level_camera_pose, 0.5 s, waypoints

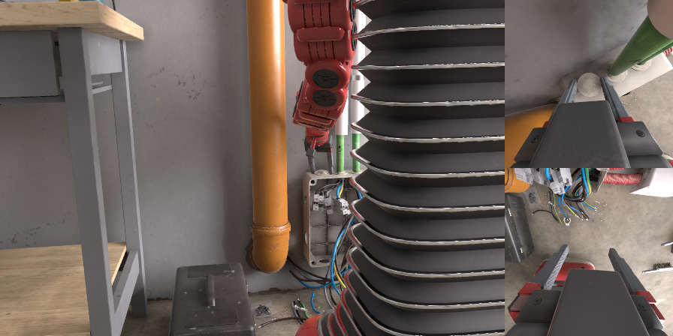R 382 295 1384, 0 100 0, 99 0 10, 80. L 215 352 1562, 16 84 52, 95 0 -30, 47. Camera 789, -1 21 98, 100 3 0
R595574596500600500599500510080 L554588640516584552595500470047

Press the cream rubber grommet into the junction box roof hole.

R596574596500600500599500510080 L554589641514588546595500470031
